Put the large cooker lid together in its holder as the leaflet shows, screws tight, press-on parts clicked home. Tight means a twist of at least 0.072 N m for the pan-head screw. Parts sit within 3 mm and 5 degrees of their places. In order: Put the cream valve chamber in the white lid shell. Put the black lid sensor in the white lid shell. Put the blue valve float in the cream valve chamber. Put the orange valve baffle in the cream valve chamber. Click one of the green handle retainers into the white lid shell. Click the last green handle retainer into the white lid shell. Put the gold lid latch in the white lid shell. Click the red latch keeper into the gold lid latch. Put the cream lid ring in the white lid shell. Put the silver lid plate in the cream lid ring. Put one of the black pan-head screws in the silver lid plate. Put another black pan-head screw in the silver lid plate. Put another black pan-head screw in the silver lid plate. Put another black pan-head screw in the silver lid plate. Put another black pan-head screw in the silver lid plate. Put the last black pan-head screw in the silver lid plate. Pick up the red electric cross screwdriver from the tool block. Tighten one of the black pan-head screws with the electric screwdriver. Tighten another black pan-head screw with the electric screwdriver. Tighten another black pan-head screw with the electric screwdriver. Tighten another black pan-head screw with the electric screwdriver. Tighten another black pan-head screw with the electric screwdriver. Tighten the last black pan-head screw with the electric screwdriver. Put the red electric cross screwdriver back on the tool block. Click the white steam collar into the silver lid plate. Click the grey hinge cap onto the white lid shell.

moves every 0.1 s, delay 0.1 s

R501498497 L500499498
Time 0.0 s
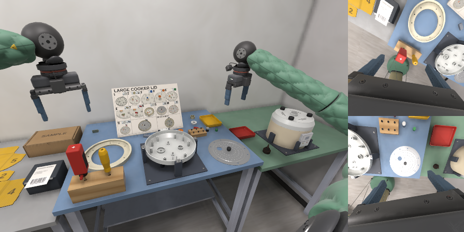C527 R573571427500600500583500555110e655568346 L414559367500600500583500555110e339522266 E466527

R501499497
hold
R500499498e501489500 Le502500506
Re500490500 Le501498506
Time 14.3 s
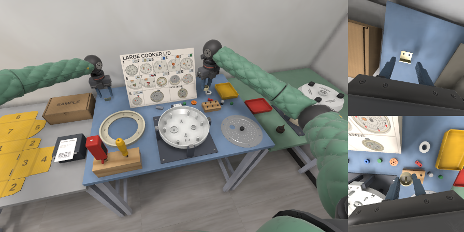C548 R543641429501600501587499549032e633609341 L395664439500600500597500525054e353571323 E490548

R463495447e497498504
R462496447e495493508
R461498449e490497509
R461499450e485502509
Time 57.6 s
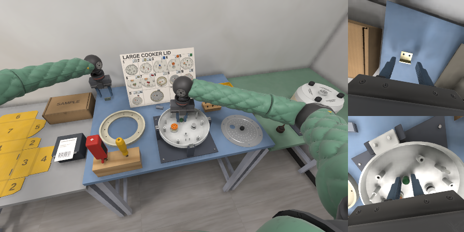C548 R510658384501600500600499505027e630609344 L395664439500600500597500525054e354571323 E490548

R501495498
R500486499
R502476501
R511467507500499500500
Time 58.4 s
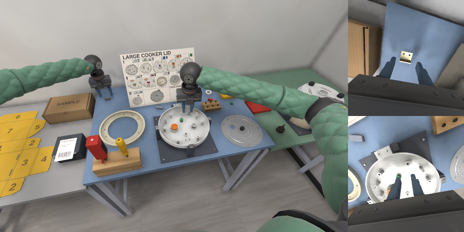C548 R520643389500600500600500509037e637601343 L396663439500600500597500525054e354571323 E490548

R560494534500493500500
R559501533500492500500
R557504532500492500500
R557508532500492500500
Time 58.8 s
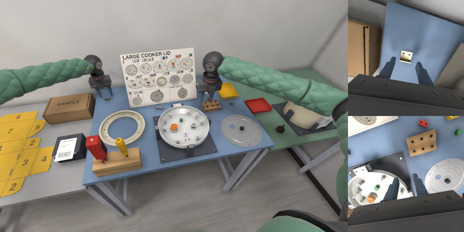C548 R544641404500600500598500519038e651592335 L395663439500600500597500525054e353571323 E490548

R556511532501492500500
R557515532501492499500e510493492
R554518531501492499500
R552524530500493500500
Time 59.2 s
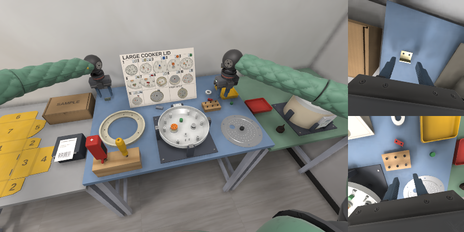C548 R568646418500600500595500530038e659588328 L395663439500600500597500525054e353571323 E490548

R545530525500495500500
R533533518501496499500
R519532510
R507521504
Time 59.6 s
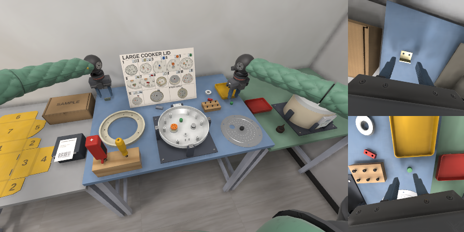C548 R588659429500600500592500539038e660589325 L395663439500600500597500525054e353571323 E490548

R501510500
R499503499
hold
hold
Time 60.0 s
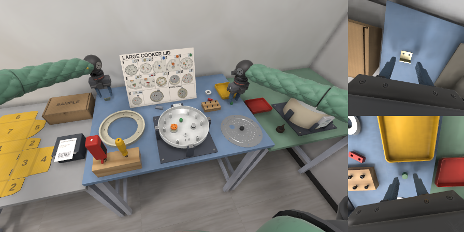C548 R590666430500600500592500539038e660591325 L395663439500600500597500525054e353571323 E490548

hold
hold
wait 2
R498497498
hold
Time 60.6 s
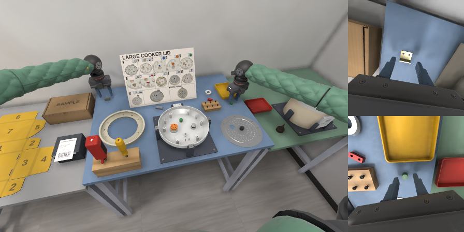C548 R590666431500600500592500539038e660591325 L395663439500600500597500525054e353571323 E490548

R498497499
hold
hold
R499504499
R498510499
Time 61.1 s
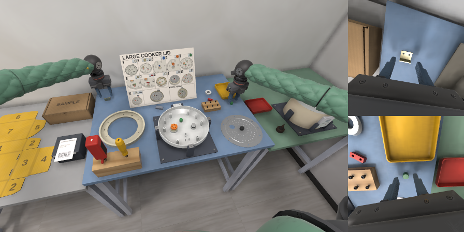C548 R590665431500600500592500539038e660591325 L395663439500600500597500525054e353571323 E490548

R498511499
R499508499
R499505498
R499502498
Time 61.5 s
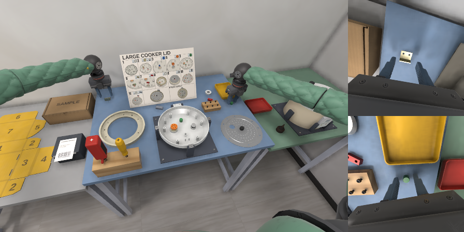C548 R589670431500600500592500539038e659593325 L395663439500600500597500525054e353571323 E490548

hold
R500499499500500500462
hold
hold
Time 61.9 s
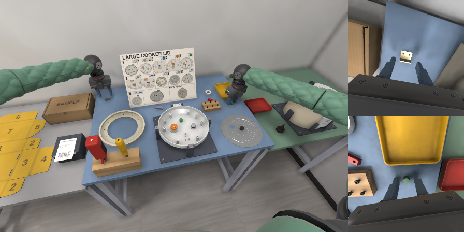C548 R589671431500600500592500539038e658594325 L395663439500600500597500525054e353571323 E490548

hold
hold
hold
R499492499
R498485498
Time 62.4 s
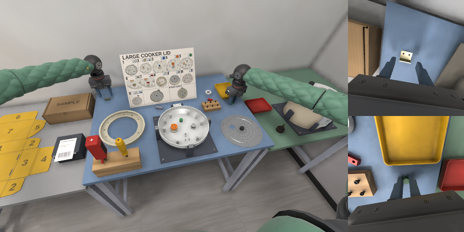C548 R589671431500600500592500539017e658594325 L395663439500600500597500525054e353571323 E490548

R490471491e498492506
R480461481
R469459472
R462465465
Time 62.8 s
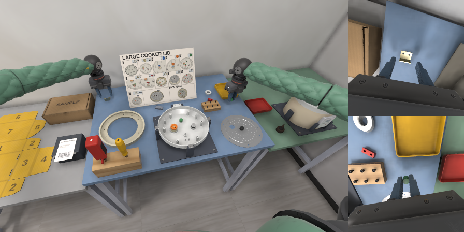C548 R584659426500600501592499539017e660590325 L395664439500600500597500525054e353571323 E490548

R457470461
R455475460
R454479459e490503511
R453482458e488504513
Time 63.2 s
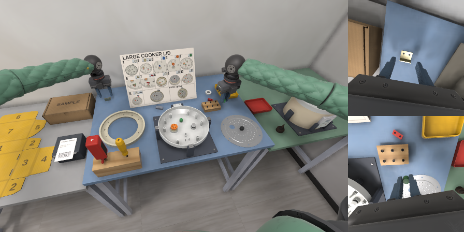C548 R566648410500600501592499539017e661588325 L395664439500600500597500525054e353571323 E490548

R453485458
R452488456
R451490455
R453492456
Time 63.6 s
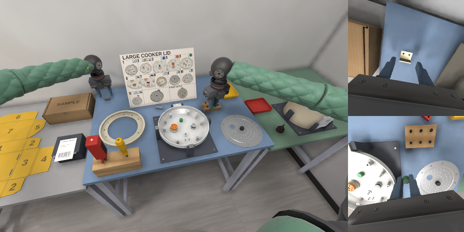C548 R547642392500600501592499539017e657590329 L395663439500600500597500525054e353571323 E490548

R452496456
R452500456e471517521
R452505456
R456511459
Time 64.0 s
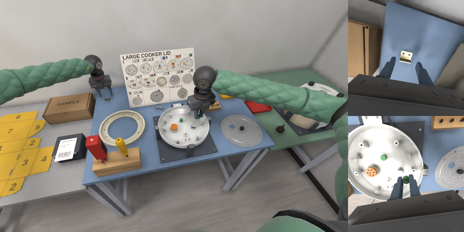C548 R527641374500600501592499539017e648596335 L395663439500600500597500525054e353571324 E490548

R467521468
R479525480
R491521490
R498513496
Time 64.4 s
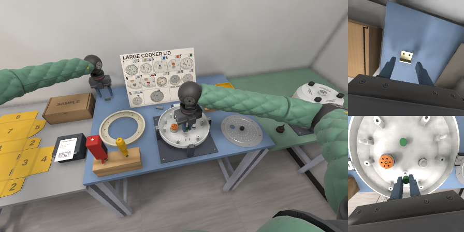C548 R515650362501600500592499539017e639605340 L395664439500600500597500525054e354571323 E490548

R501505499
hold
hold
hold
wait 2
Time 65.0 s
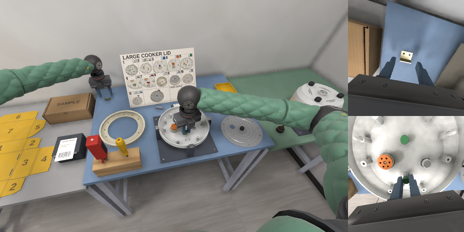C548 R515653362500600500592500539017e638607339 L395664439500600500597500525054e354571323 E490548

hold
hold
hold
R501499499
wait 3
R500499500
R501500501
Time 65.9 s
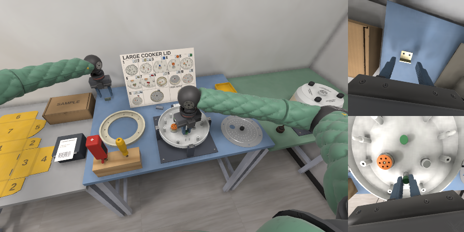C548 R515653362500600500592500539017e638607339 L395663439500600500597500525054e354571323 E490548

R501501501
R500502500
R500503499
R500503498
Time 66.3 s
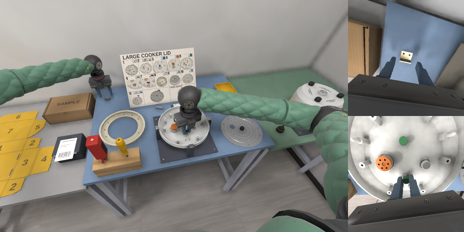C548 R515654363500600500592500539017e638607339 L395663439500600500597500525054e354571323 E490548

R500503499
R500503499
R500505499
R500505499
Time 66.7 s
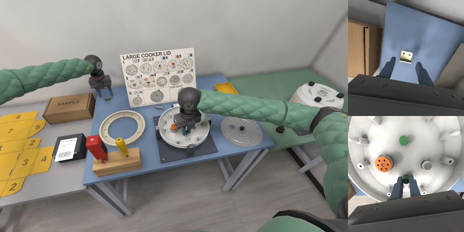C548 R515656363500600500592500539017e638608338 L395663439500600500597500525054e354571324 E490548

R500504499
R500503499
R500499499
hold
